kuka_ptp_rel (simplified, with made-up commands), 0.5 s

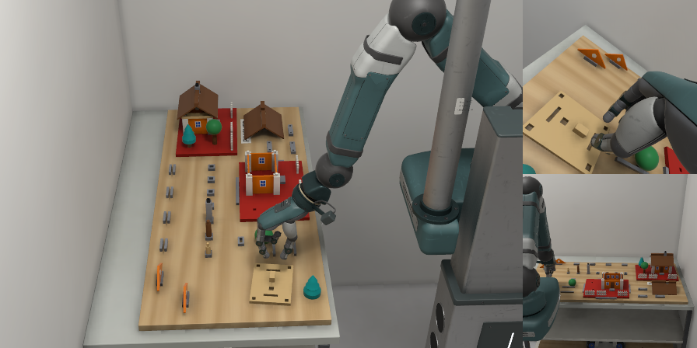R joints -93 36 129 -23 11, 17 478 86, -11 3 -99, 10 99 2, 11, tips 15 28 125, 15 65 126, 7 44 74. Torso joints 687. Base. Camera -1095 533 1118, 81 -2 -59, -3 -100 -1

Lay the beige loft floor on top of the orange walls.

PTP_REL {A1 -1.42, A2 3.23, A3 -2.08, A4 -0.87, A5 2.51}
GRIP(11.7)
